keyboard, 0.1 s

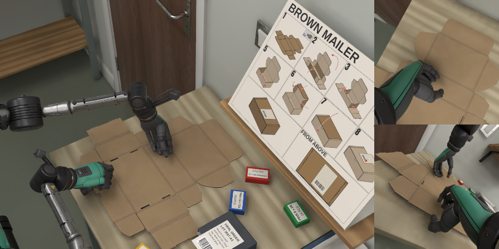R -264 1268 897, 21 97 14, 82 -25 51, 24, tips 17 18 109, 17 71 108, 6 44 75, -10 40 66, -21 39 60. L -69 1250 1009, 26 72 -64, -12 -64 -76, 29, tips 15 -24 124, 21 -69 125, 4 -68 125, -12 -68 121, -28 -72 109. Base. Camera 2083, 0 74 67, 100 1 0

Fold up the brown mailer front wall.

R> d4 r8 w3 i2 l4 x14 thumb 0 1 -1 L> z8 ring 0 -1 0
